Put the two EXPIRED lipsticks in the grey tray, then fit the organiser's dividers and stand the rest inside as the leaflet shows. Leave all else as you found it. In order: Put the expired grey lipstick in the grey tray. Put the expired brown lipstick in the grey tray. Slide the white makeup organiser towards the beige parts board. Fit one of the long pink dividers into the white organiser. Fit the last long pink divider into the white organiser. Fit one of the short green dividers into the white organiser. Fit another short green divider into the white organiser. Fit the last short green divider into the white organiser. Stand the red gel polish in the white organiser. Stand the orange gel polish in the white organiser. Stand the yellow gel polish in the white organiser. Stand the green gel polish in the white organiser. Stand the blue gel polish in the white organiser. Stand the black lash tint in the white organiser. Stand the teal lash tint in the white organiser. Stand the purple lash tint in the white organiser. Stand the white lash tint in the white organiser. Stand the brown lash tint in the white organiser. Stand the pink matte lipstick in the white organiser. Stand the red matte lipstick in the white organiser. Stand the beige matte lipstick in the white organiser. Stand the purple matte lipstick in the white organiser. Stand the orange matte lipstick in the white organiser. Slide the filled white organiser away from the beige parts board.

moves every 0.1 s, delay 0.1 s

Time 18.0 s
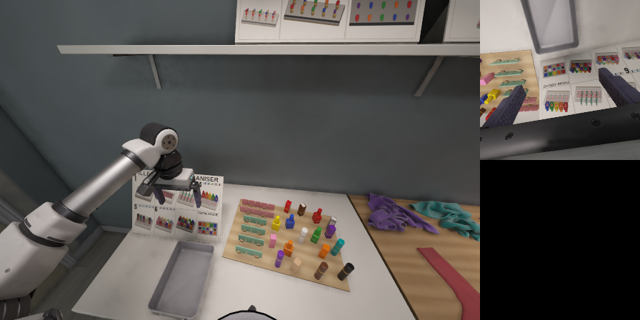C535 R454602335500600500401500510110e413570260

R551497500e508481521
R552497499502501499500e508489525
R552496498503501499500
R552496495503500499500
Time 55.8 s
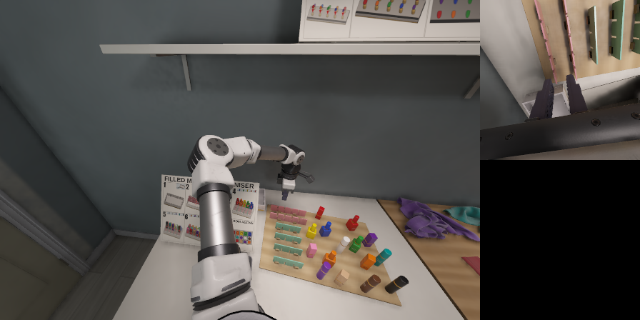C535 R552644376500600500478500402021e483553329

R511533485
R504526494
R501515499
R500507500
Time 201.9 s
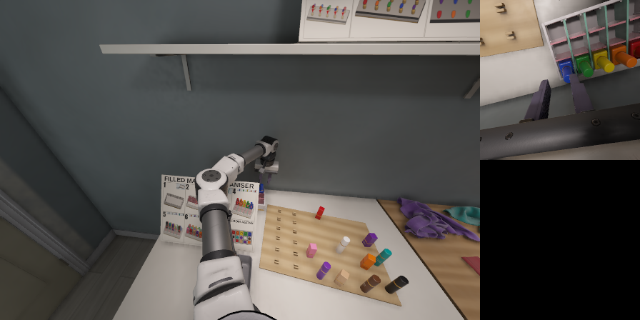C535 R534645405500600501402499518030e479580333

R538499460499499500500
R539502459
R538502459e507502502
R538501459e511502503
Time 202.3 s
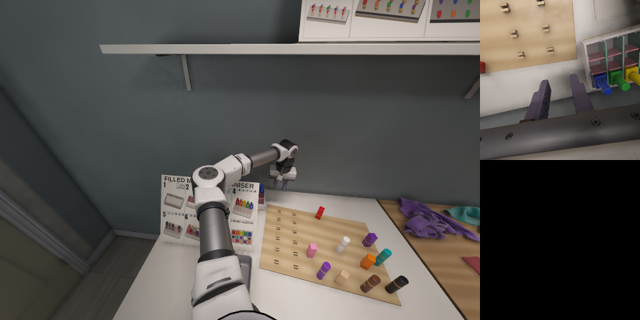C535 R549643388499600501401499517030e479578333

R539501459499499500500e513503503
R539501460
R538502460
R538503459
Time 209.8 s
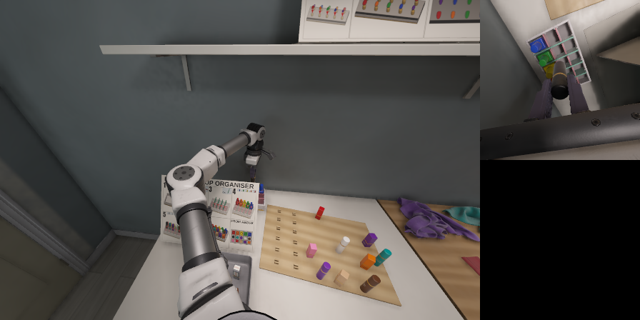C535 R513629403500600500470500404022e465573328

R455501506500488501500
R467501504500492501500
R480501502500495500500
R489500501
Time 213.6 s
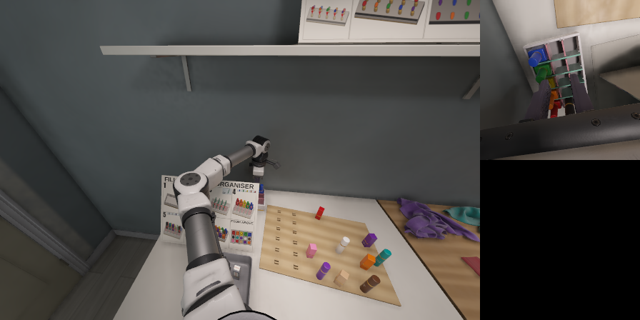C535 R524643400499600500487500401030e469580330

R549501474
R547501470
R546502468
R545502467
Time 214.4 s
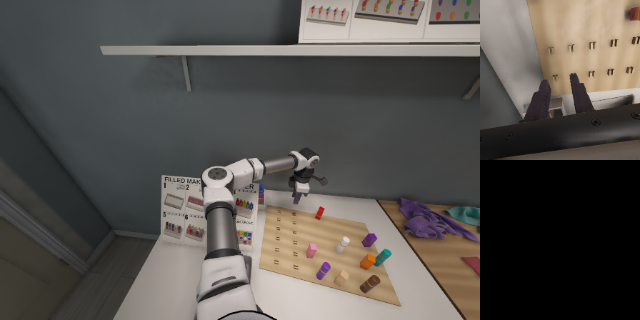C535 R565644374499600501487500401030e486580335

R544501466
R544501466
R545502466
R545502467
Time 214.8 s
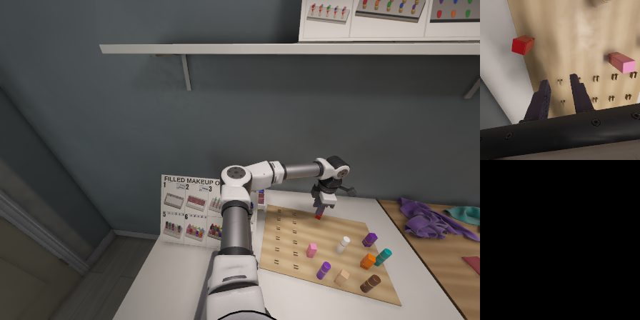C535 R585644359499600500487500401030e499580336

R545501467
R545501466
R545501466
R544501467500499499500
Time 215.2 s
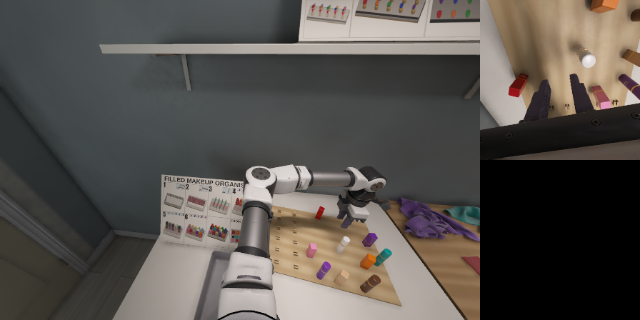C535 R605645345499600500487500401030e516580335

R544501466
R544501467
R541501469
R532501476
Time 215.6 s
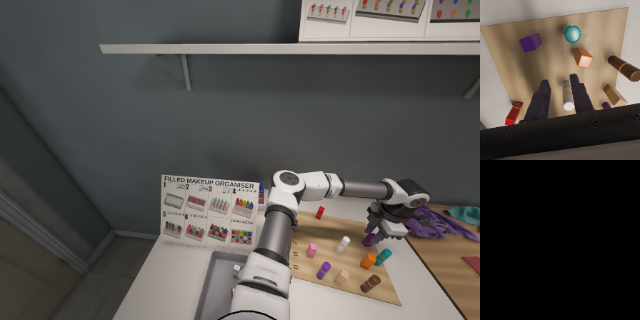C535 R624645330499600500488500401030e535581330

R522501483
R512501491
R505500496
R502500499
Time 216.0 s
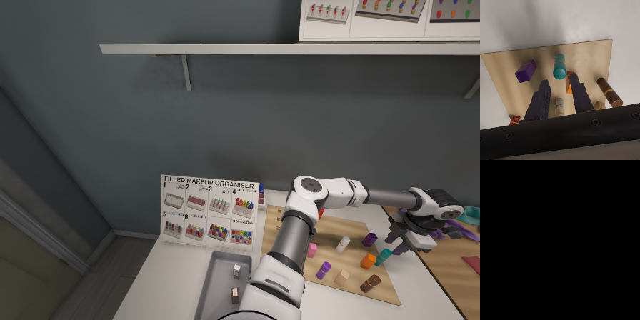C535 R634646322499600501488500401030e545581325

hold
R500500500
hold
R500501500
R500507500
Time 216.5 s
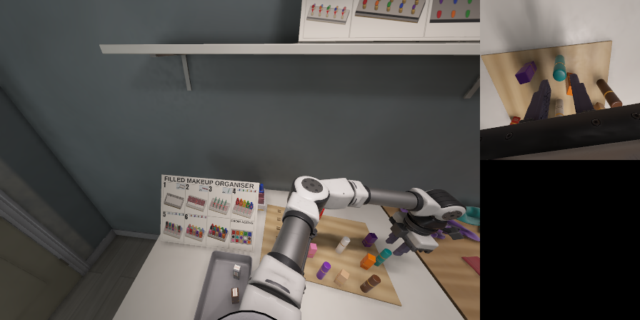C535 R635646322499600501488501401030e546581325

R499515500
R499520501
R499522501
R500519500
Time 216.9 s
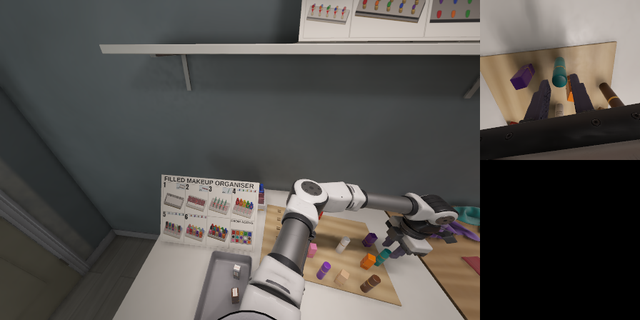C535 R634652322499600501488500401030e545584325

R501515500
R500510500
R500506500
hold
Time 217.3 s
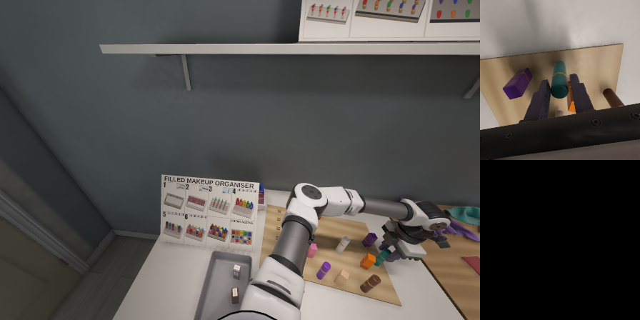C535 R634658322499600501487500401030e546587324

hold
hold
R500500500500500500470
hold
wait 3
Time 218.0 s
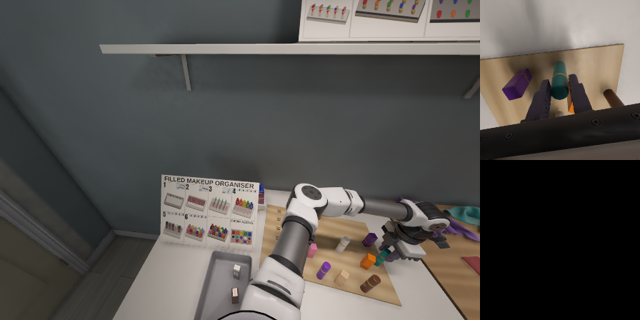C535 R635659322499600501487500401023e546588324

hold
R500495500
R500486500
R500473500
R499460500
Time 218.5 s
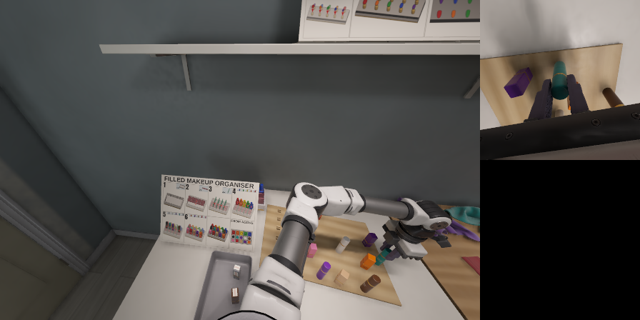C535 R635656322499600501487501401022e546586324

R497452501e498479502
R494449503e496477502
R486454510e486480506
R474464520e474484511
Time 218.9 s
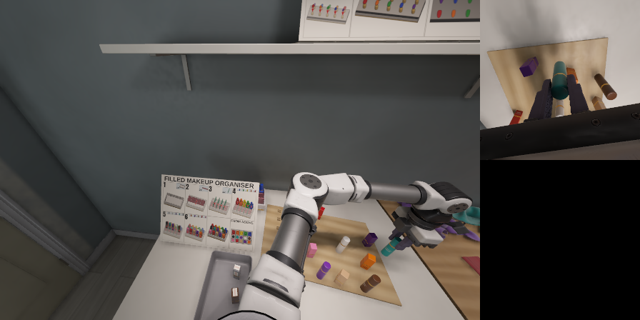C535 R633636323500600501488501401022e544576325

R464477527
R459488531
R458495532
R457500532
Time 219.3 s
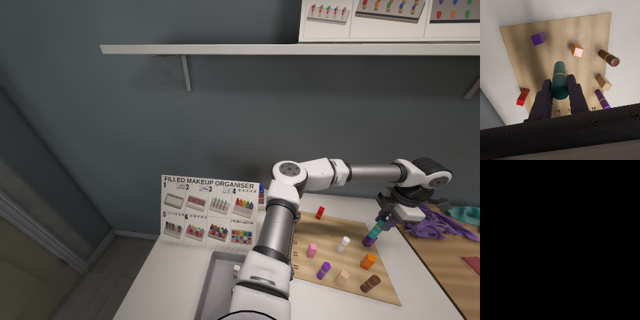C535 R619625334500600501488501401022e530572331

R457501533
R457502533
R457502532
R457502532
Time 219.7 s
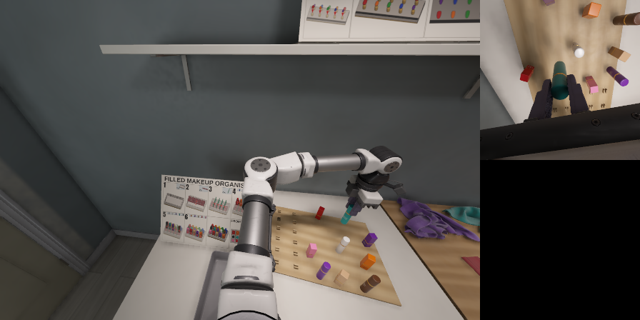C535 R601625348500600500488500401022e512572335

R457502532
R457502533
R457502533
R457502532
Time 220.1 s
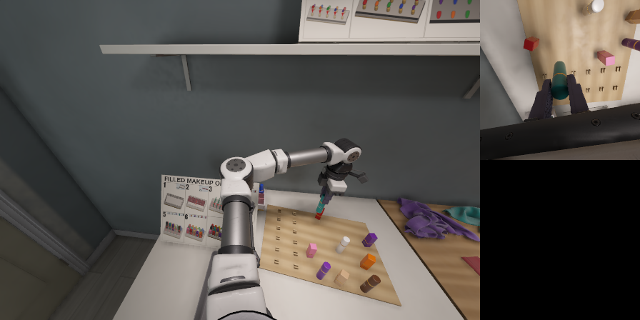C535 R582626362500600500487500401022e496573335

R457502532500501501500
R457502532
R458502532
R458502532
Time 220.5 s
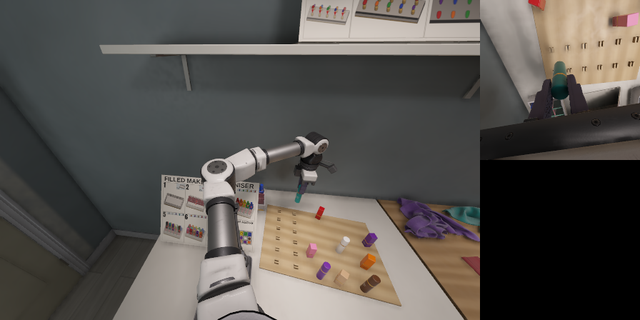C535 R563627376499600500487500401022e484573334

R457502532
R456502532
R456501531
R455501528500500500500
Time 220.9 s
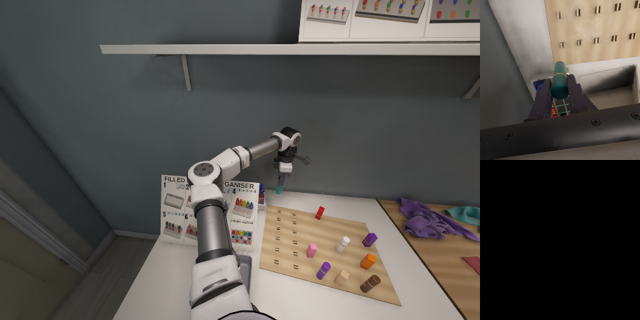C535 R544628390499600500487500401022e476574332

R452502523
R450502518
R449502513
R450501509e476505489
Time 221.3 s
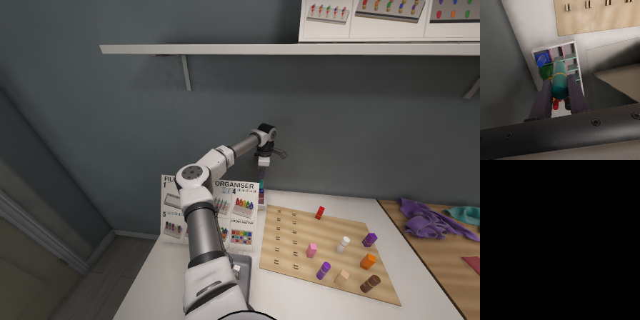C535 R523629400499600500487499401022e469574330

R457501506
R468501504
R480501502
R491501501
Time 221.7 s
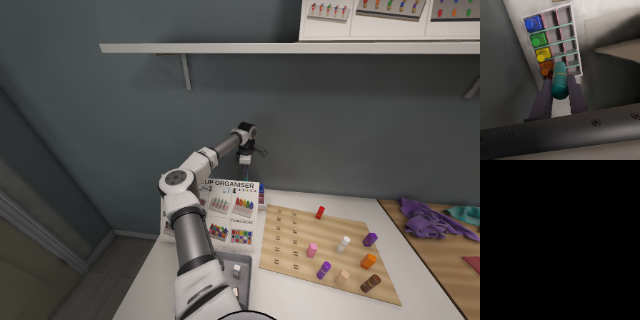C535 R505629403499600500487500401022e460575326

R497500501
hold
hold
R500510500
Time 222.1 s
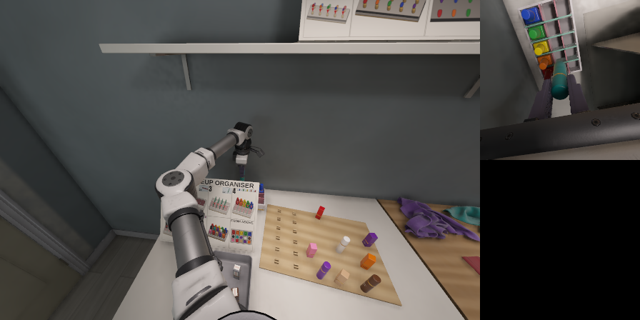C535 R502629403499600500487500401022e459575325

R500521500
R500531500
R500534500
R500529499
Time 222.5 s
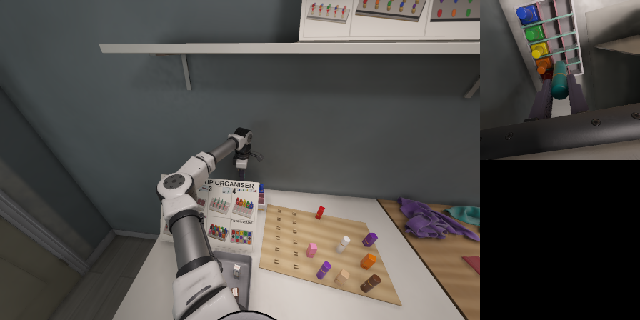C535 R502637403499600500487500401022e459579325

R500521500
R500518500
R501519500
R500520500
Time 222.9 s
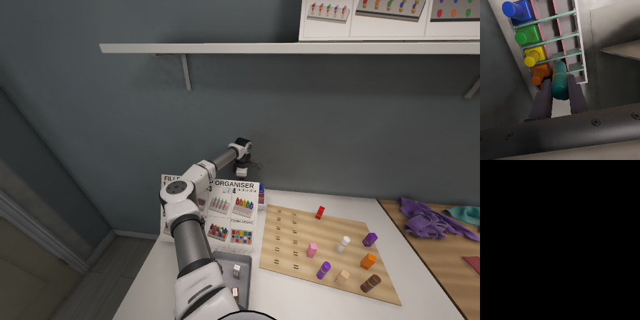C535 R502648403499600500486500401022e459584325

R500520500
R500516500
R500510500
R500504500
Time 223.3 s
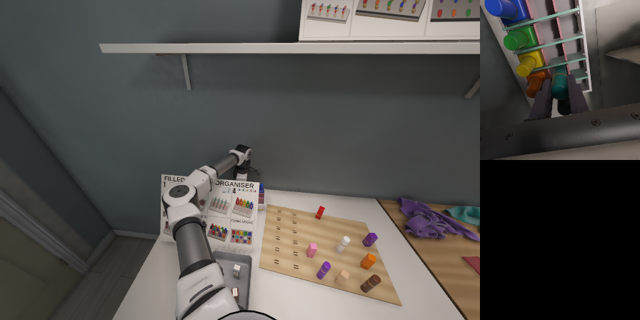C535 R503656403499600500486499401022e460588325

hold
hold
R500502500500500499514
R500502500500500499508
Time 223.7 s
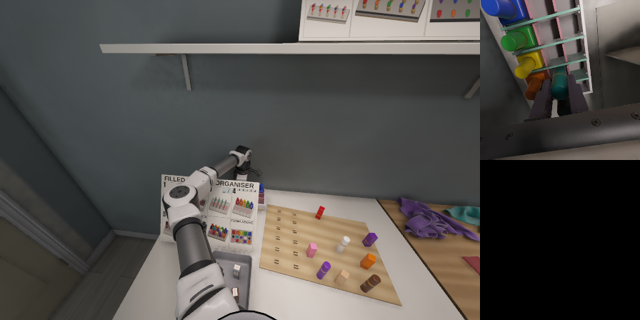C535 R503657403499600500486500401022e460589325

hold
hold
hold
hold
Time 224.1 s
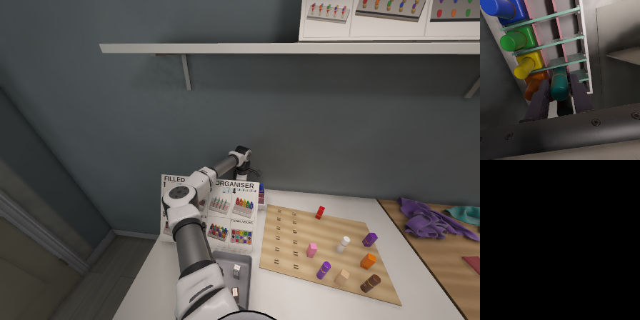C535 R503657403500600500486500401030e459589325

R500495500
R500488500
R504480500
R509474499
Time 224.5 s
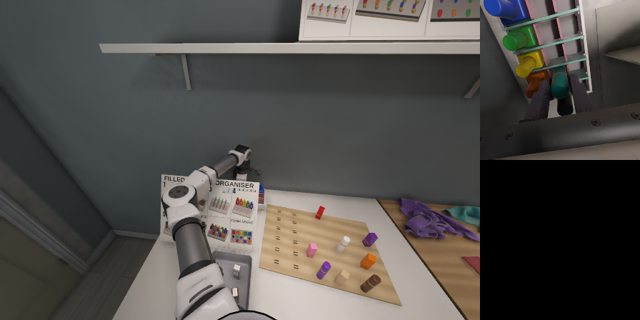C535 R503655403500600500486500401030e459588325

R521473497
R537476495
R549483493
R554492493
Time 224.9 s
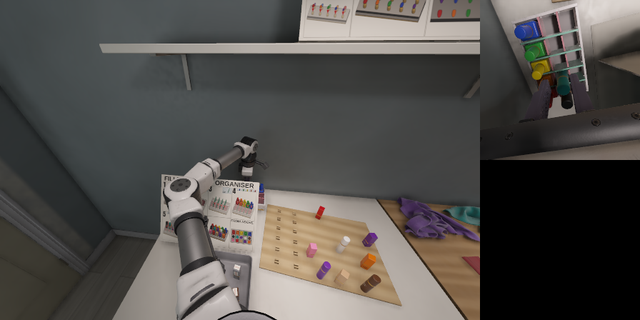C535 R512644402500600500487500401030e463582327

R554499489
R552502482
R545502472
R537502462500499500500
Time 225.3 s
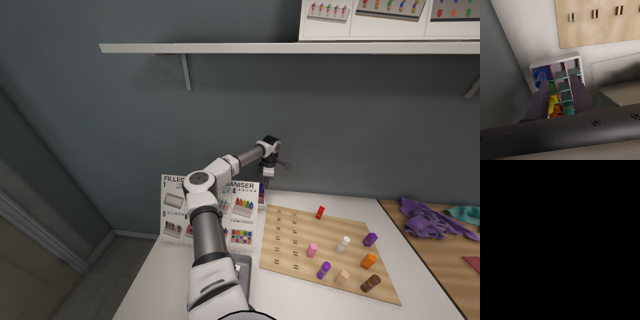C535 R535642397499600500486500401030e474581332

R529502454
R523502450
R520502448
R519502448
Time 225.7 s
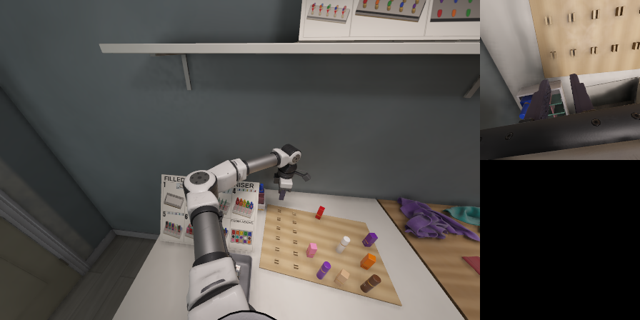C535 R549643378499600500487500401030e472581331

R519501448
R519501448
R519502448
R519502448e508512502
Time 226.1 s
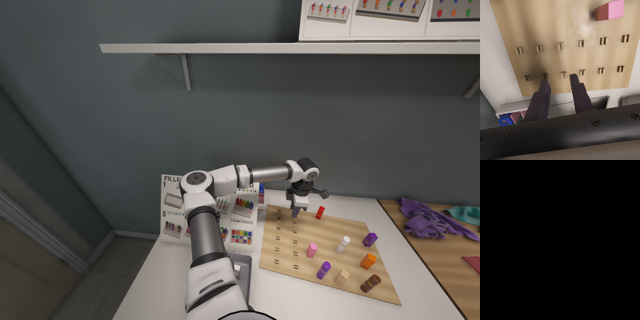C535 R557644355500600500487500401030e471581331

R520502447
R520502447
R519502448
R519501450
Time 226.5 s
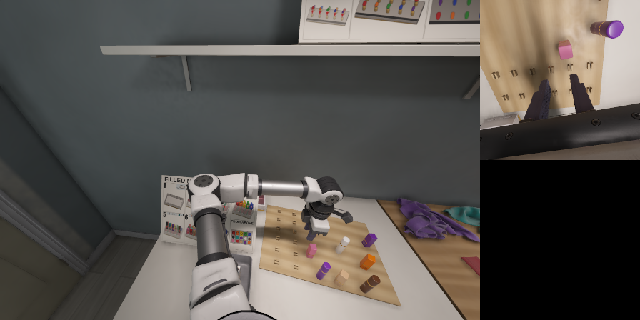C535 R566645332500600500487500401030e476585332

R516501457
R512501468
R508501480
R504501490
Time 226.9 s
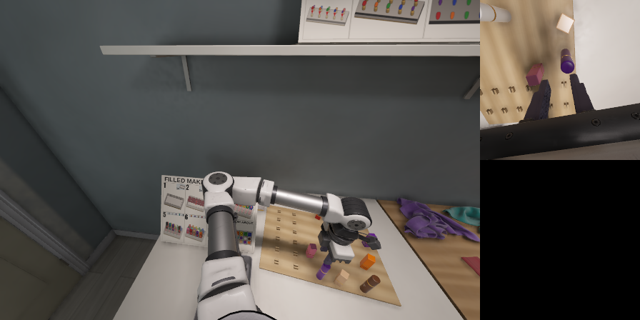C535 R573646313500600500487500401030e485585335

hold
hold
R500500500
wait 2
R501507499e501507500
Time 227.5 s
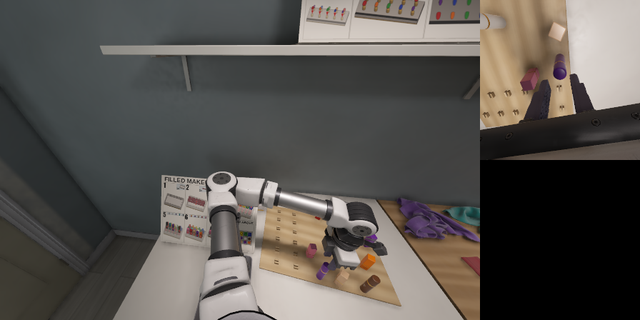C535 R574646311500600500487500401030e487585335

R502515499
R501520500
R501521500
R501520499
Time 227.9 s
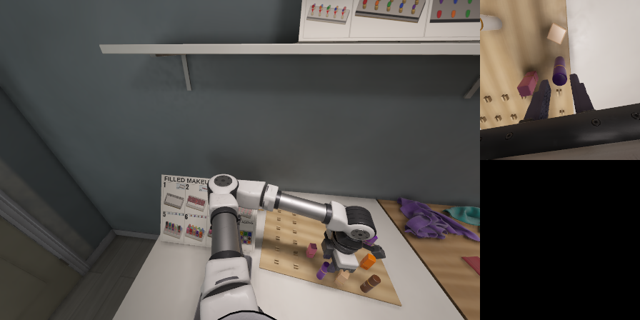C535 R574651310500600499487499401030e488588335

R500516500
R500510500
R500505500
R500502500
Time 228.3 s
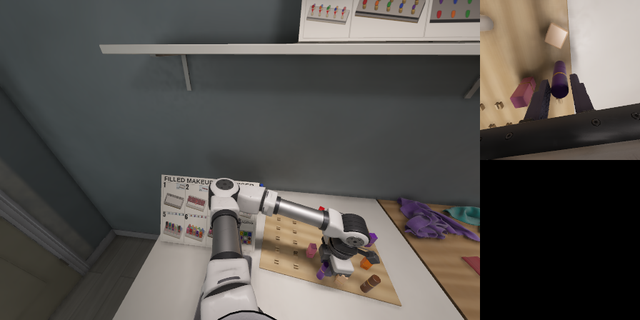C535 R574658310500600499487499401030e488591334

hold
hold
R500500500500500500470
hold
hold
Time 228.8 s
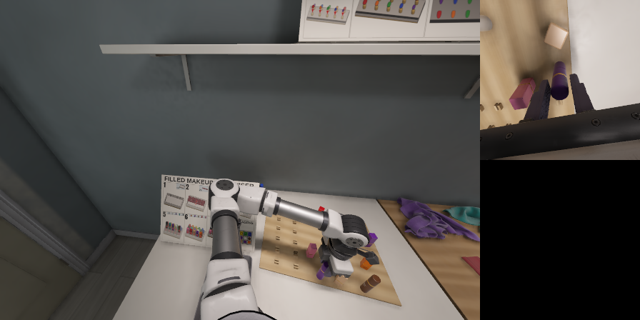C535 R574658310500600500487499401030e488591334

hold
R500498500
R500490500
R500479500
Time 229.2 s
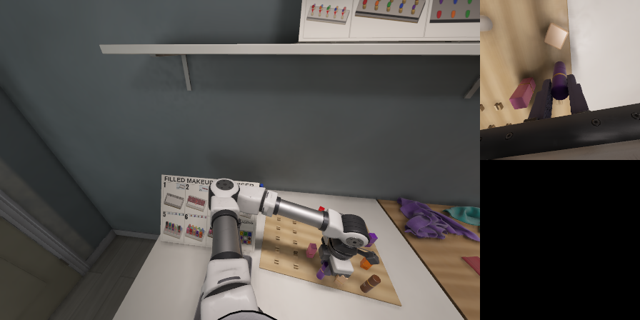C535 R574658310500600499487499401023e488591334

R500465499
R499453500
R497448506
R493450514e492478498
